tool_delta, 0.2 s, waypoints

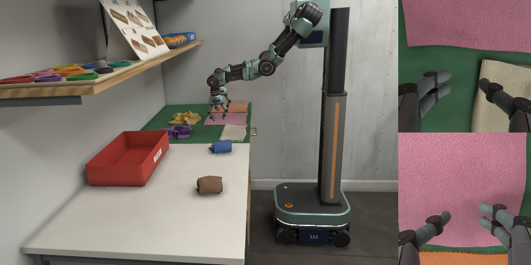R 116 562 2113, 4 99 -10, -98 6 17, 40, tips 0 -29 145, 12 28 146, -12 28 147. L 77 562 1897, 7 99 8, 98 -5 -18, 40, tips 0 29 146, 12 -28 147, -12 -28 147. Base. Camera 630, -2 32 95, 100 7 0

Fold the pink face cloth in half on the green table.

R499500500500500500501t500500500i500499500m500500500 L501500500t500499500i500500500m500500500 B484456498
